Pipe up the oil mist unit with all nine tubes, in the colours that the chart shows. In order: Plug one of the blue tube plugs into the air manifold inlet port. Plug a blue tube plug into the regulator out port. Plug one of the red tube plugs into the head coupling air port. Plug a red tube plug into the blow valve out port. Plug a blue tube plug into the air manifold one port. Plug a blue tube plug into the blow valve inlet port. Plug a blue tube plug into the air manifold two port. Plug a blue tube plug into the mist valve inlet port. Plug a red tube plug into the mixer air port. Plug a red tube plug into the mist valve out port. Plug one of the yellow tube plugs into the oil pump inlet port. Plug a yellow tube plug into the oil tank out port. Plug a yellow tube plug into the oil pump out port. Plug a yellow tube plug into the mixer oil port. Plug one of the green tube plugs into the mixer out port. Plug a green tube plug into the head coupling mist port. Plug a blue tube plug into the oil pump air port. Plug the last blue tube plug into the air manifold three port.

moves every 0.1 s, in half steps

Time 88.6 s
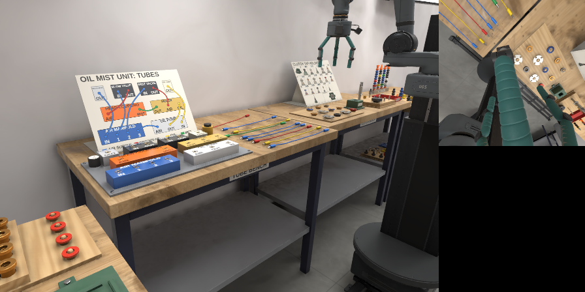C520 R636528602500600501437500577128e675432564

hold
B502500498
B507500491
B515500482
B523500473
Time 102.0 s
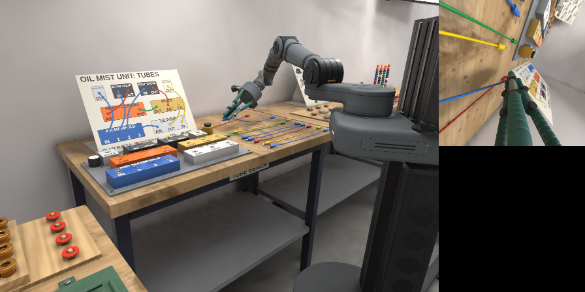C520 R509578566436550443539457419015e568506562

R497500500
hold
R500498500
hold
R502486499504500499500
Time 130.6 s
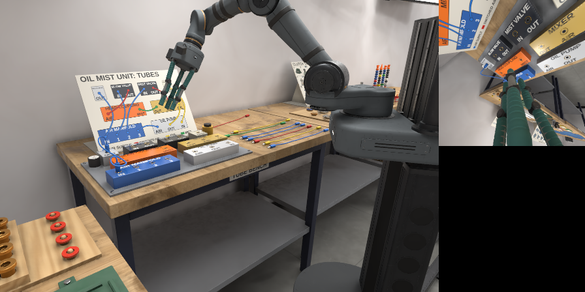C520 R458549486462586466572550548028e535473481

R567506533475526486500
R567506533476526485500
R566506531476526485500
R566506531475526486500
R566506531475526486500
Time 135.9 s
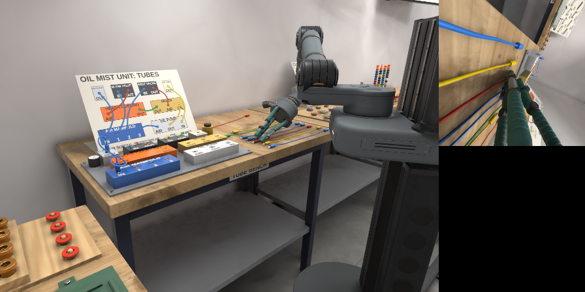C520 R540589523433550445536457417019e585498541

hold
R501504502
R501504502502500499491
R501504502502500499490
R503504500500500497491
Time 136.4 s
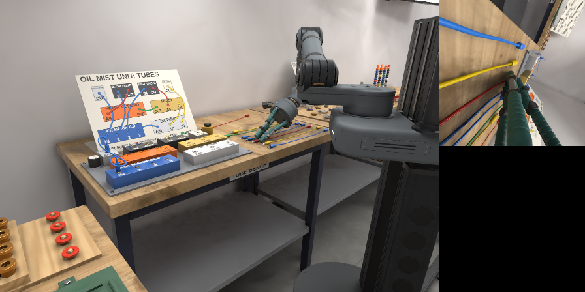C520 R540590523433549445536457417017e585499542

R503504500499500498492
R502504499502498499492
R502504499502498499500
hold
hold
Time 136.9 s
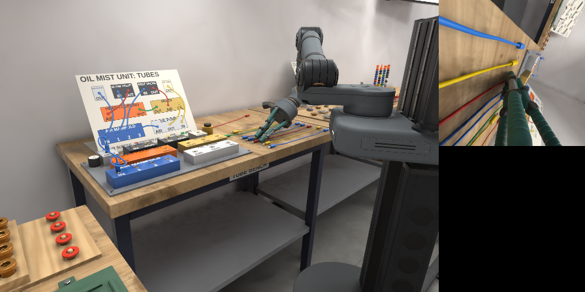C520 R540590523433549445536457417016e585499542

R502502499
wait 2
R502488499e497490490
R500470497e495476476
R496446495
R494434495
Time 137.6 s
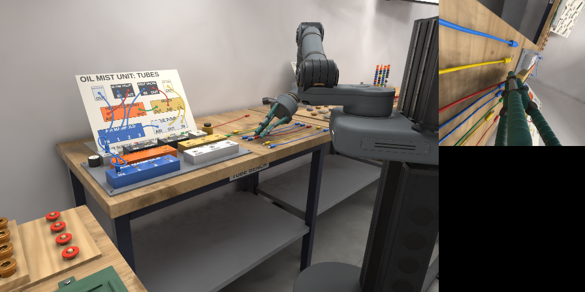C520 R540584522434551445536457417016e584493537

R496454498
R499482498
hold
hold
R500460500510498497500
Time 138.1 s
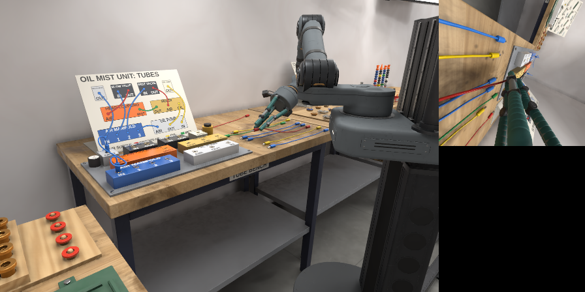C520 R539578522434550444537457418016e584489535

R500420503521496492500
R501398502527494490500
R500394500527494492500
R501392502527494492500
R501392502526494491500
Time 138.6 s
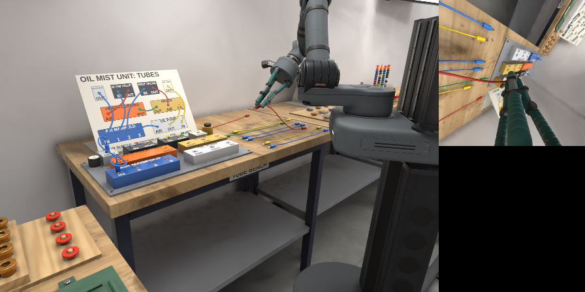C520 R539555523440566455536473411016e578465509

R500392500526494491500
R500392503526492491500
R500390503526492491500
R500392500527492492500
R500398490528490491500
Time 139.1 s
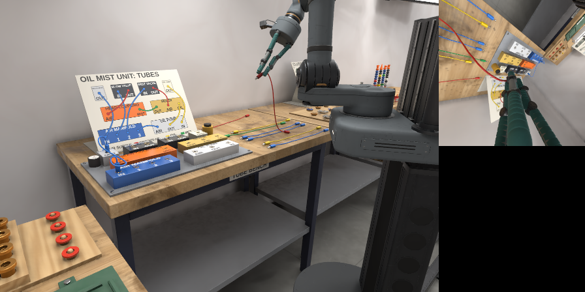C520 R540526523449581472539493408015e574455483

R498406481530488490500
R496426465530484490500
R496446451530482490500
R495468436530480490500
R495484426529478488500e511502397
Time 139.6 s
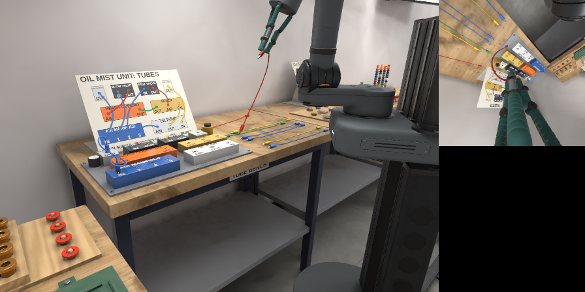C520 R539505512460592493553517417015e575455461

R495496419529476488500e520502390
R494502412528476487500e537504393
R495506414528476487500e556504401
R495506416527476490500e574500412
R494506415527476490500e585500429
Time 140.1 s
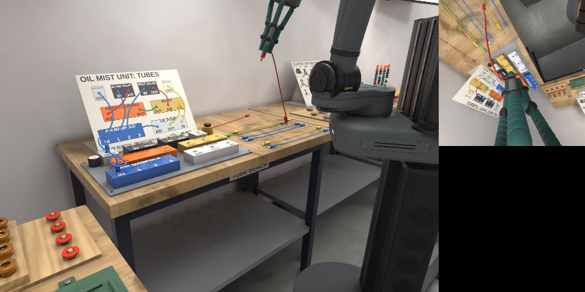C520 R537506490470595510572529437015e586456434

R495504409529474488500e593500448
R493504410530474490500e594496469
R493508413526474491500e577496490
R489510416524474492500e557498500
R486514418524472492500
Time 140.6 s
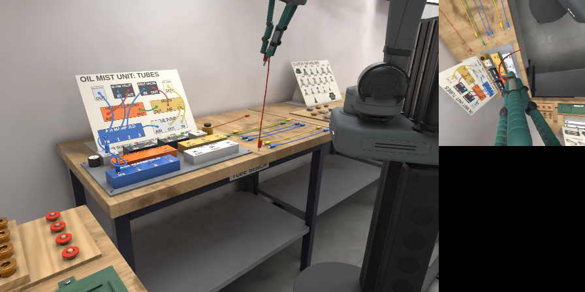C520 R535507467475593528587535464015e607455428

R481522422521468492500
R478528427517466492500
R475532434514466495500
R472538439512466496500
R471544444509464496500
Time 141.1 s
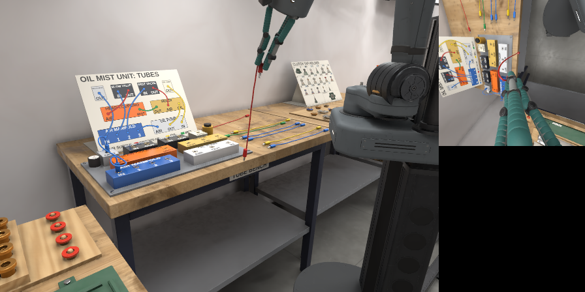C520 R529515448471589536595532497015e609455428

R467546450506462495500
R465548454505462496500
R500500500500500500500
hold
hold
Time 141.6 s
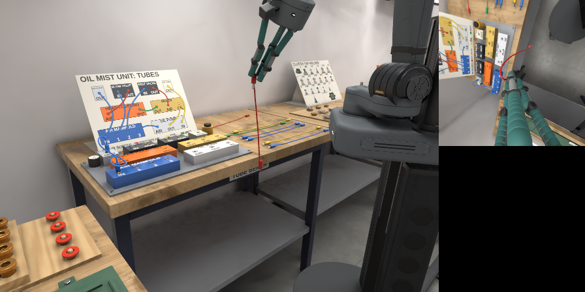C520 R525520442467588535594530512015e608455427

hold
hold
hold
hold
hold
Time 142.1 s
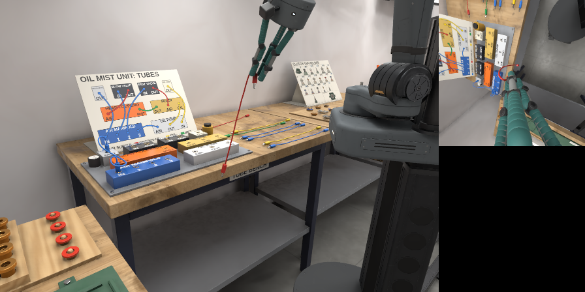C520 R525520443468588535595530512015e607455427

hold
hold
hold
hold
hold
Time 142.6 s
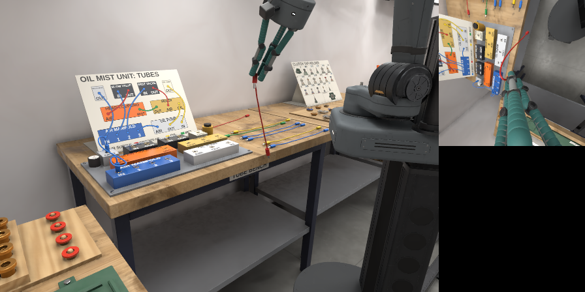C520 R525520443468588535595530512015e607455427

hold
hold
hold
hold
hold
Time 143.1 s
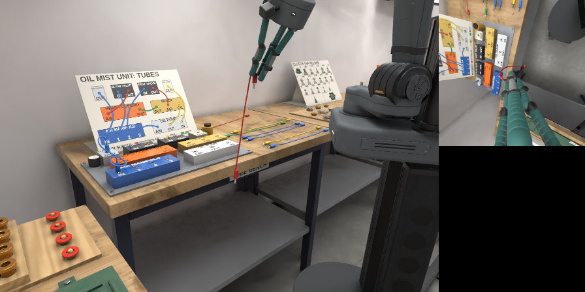C520 R525520443468588535595530512015e607455427

hold
hold
hold
hold
hold
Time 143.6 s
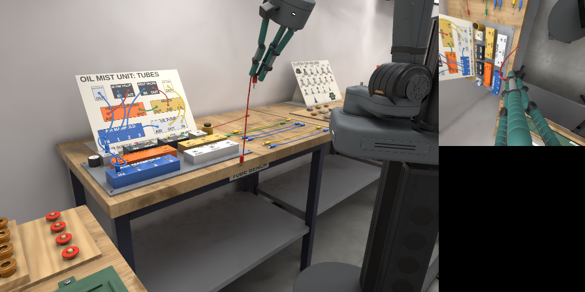C520 R525520443468588535595530512015e607455427

hold
hold
hold
hold
hold
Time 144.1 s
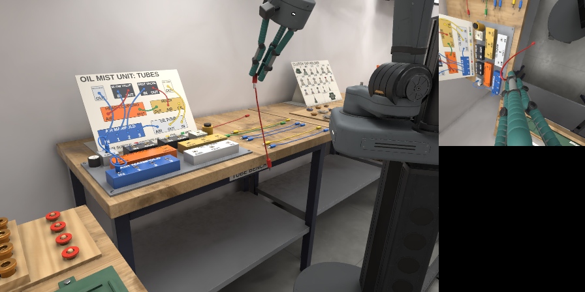C520 R525520443468588535595530512015e607455427

hold
hold
hold
hold
hold
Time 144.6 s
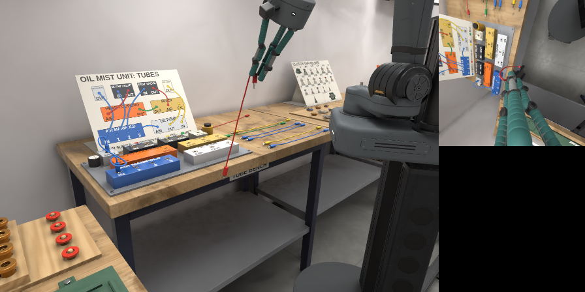C520 R525520443468588535595530512015e607455427

hold
hold
hold
hold
hold
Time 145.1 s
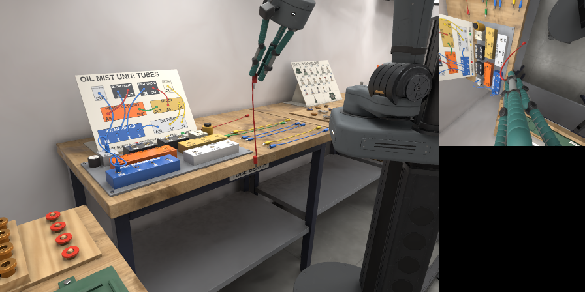C520 R525520443468588535595530512015e607455427

hold
hold
hold
hold
hold
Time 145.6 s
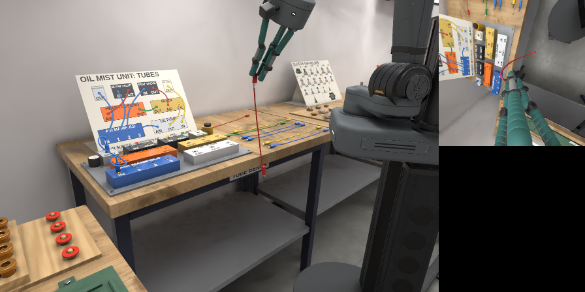C520 R525520443468588535595530512015e607455427

hold
R475506486500498500500
R447512472500496500500
R423520460502492499500
R414524455502488499500
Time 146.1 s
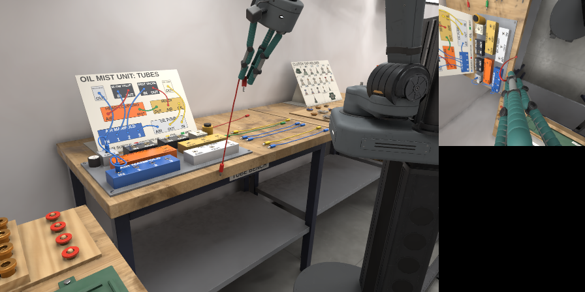C520 R516522438468588535595529514015e597456425

R417530449502482499500
R425538446500472500500
R443544450503466500500
R461544457503464500500
R477544462503462498500
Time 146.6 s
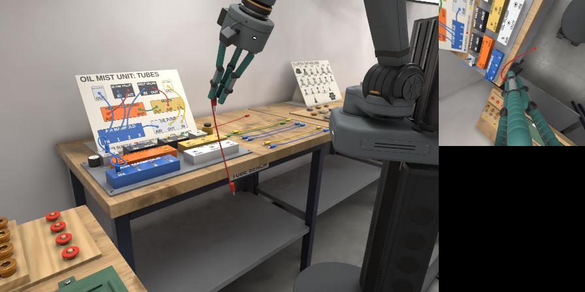C520 R499532426463588530590526534015e582459420

R486544465502462496500
R492544469502462496500
R491542472503462498500
R488542477503462498500
R486544481502464496500
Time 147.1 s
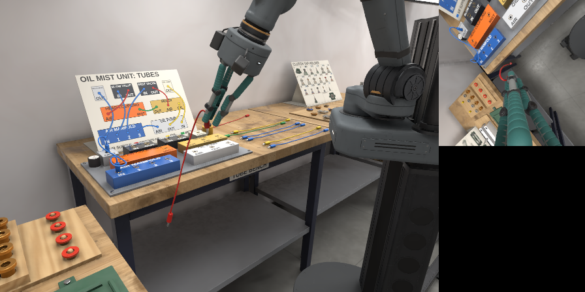C520 R494545417457588519571520567015e579460420

R480542490502468496500
R476538498503472498500
R472534503502474499500
R469532508500476497500
R463530517500478497500
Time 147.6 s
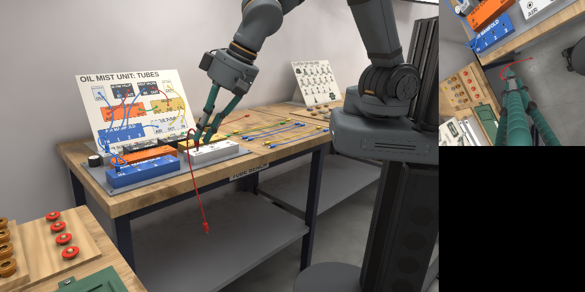C520 R489554416456589511554517583015e571463421

R456530525499480498500
R454528529497484500500
R452524533498486501500
R452520536500486500500
R450518537500488500500
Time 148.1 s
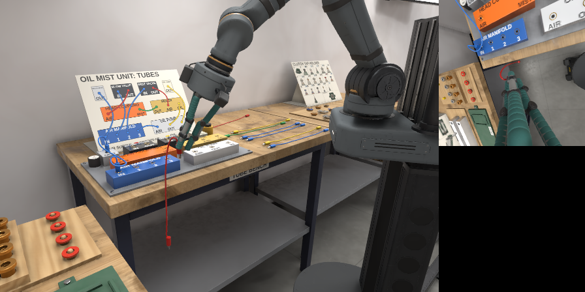C520 R475562424457590503539515591015e558465427

R447514537497490500500
R444508539497492502500
R433500545497492502500
R421494551495494504500
R413484555495496506500
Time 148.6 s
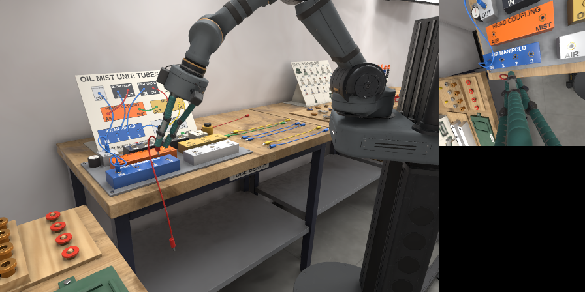C520 R458564436457590498532517593015e543470437

R412478556495498506500
R412474556496500508500
R413482555496500508500
R420508547495500506500
R434532535496500505500
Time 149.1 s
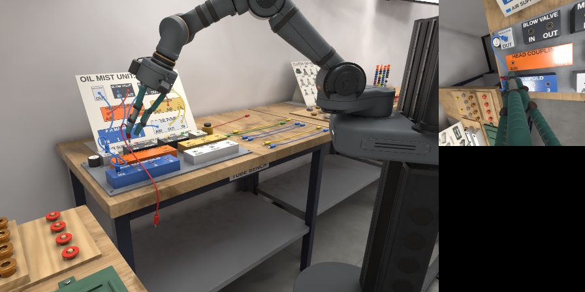C520 R436560450453588494530522593015e527478450

R456548518
R480548503
R495530496
hold
R503502500
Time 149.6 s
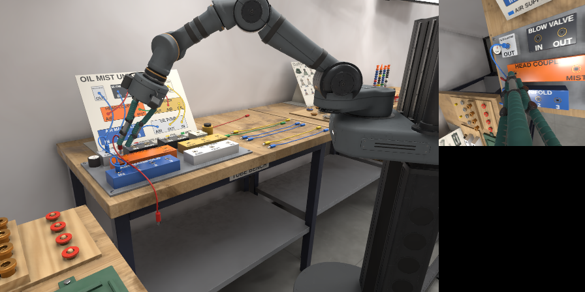C520 R429569452451587494530523593015e521484452

hold
hold
hold
hold
hold
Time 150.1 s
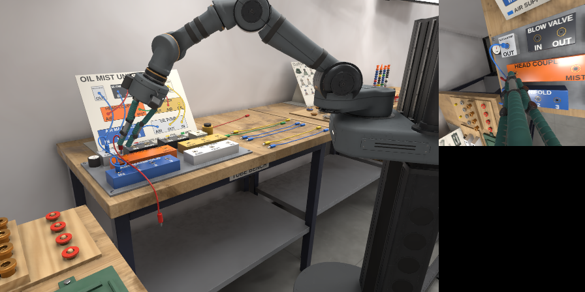C520 R430570453451587494530523593015e521484452

hold
hold
hold
hold
hold
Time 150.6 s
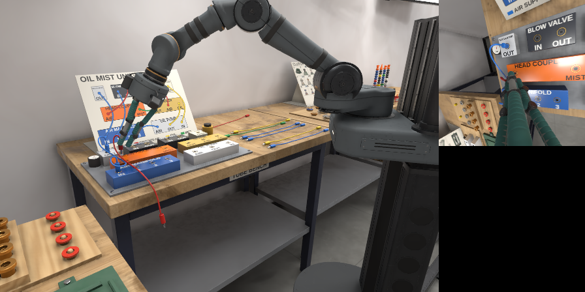C520 R430570453451587494530523593015e521484452

hold
hold
hold
hold
hold
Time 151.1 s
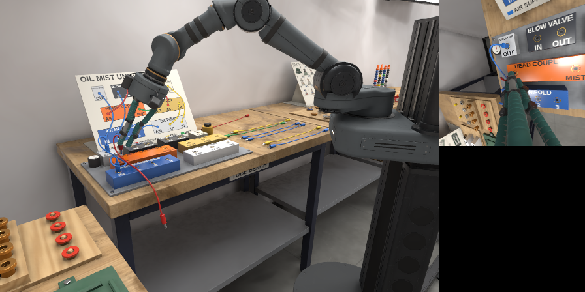C520 R430570453451587494530523593015e521484452

hold
hold
hold
hold
hold
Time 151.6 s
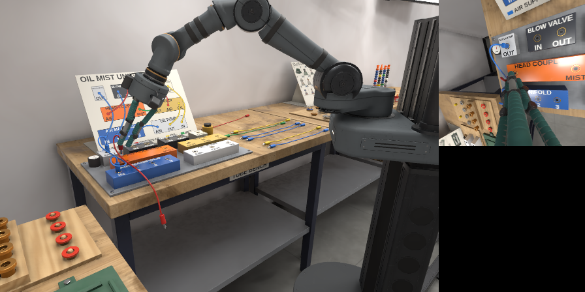C520 R430570453451587494530523593015e521484452

hold
hold
hold
hold
hold
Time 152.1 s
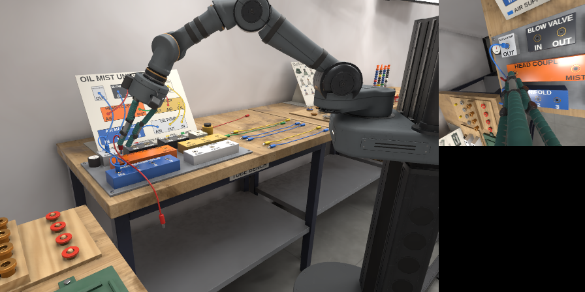C520 R430570453451587494530523593015e521484452

hold
R498508497
R498516494
R498518494
R498514497
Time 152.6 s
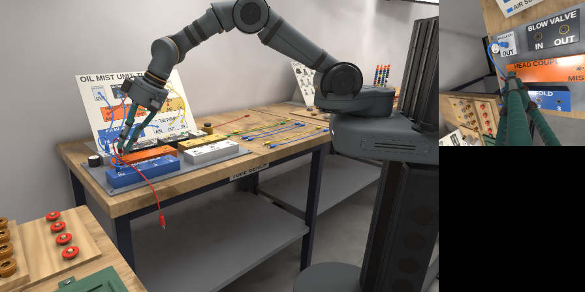C520 R429572452451587494530523593015e520486451

R498512501498500501500
R498512501
R500510503
R500508500
R500508500
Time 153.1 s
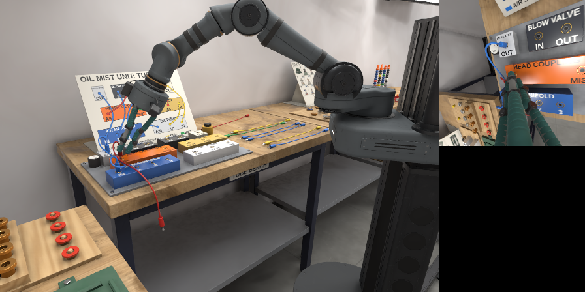C520 R429574452451587493530524592015e519487452

hold
hold
hold
R500510500502498499500
R500516500502494499500
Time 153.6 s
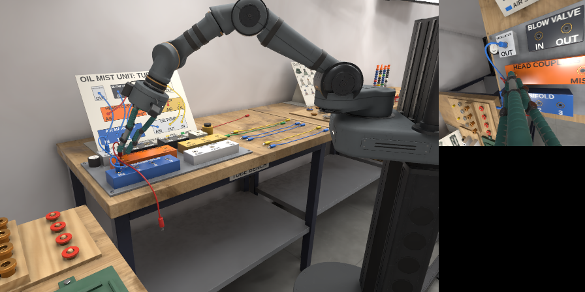C520 R429575452450587493529524593015e519487452

R501520502499488498500
R502520503499482498500
R502522503500478497500
R502524503502478496500
R502526503501476494500
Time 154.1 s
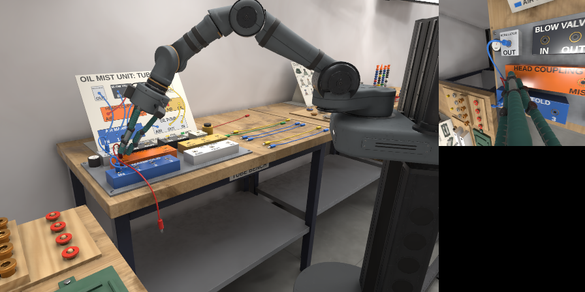C520 R429576452451586485513524596015e518488456

R502526503501476494500
R501524502501482494500
R501520502502488496500
R503520500502492496500
hold
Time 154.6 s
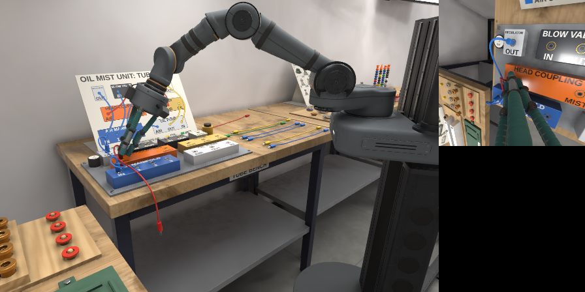C520 R429577453453586478500524597015e515489461

hold
hold
hold
R500508500
R497498500
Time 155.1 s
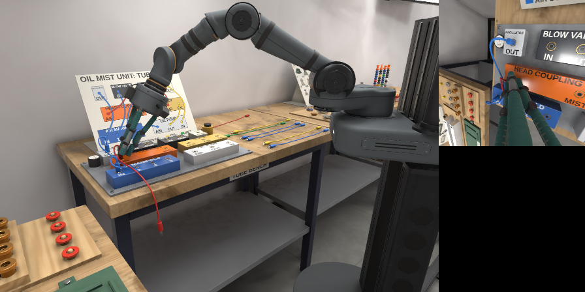C520 R429577453454586478499524597015e515489461

R497496500
hold
hold
R498496501501500502510
R498496501500500500508
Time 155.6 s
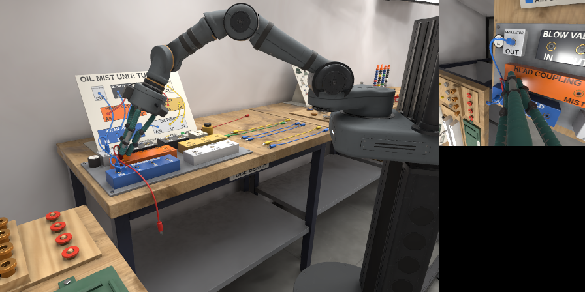C520 R429577453456587478499524597015e515490461

hold
R500502500
R507488502498500501509
R520462507
R538442504500506500518
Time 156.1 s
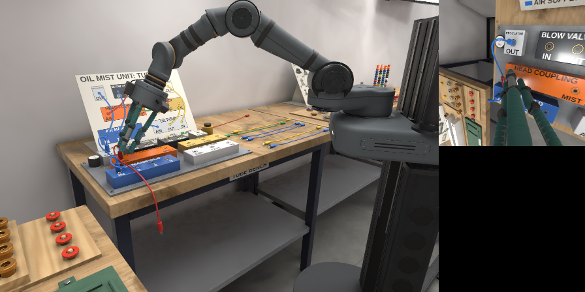C520 R429575453456587478499524597026e517486461

R556436485500512497500
R566446458501520494500
R568466434500530493500
R569484419498534491500e562470416
R568492414499536488500
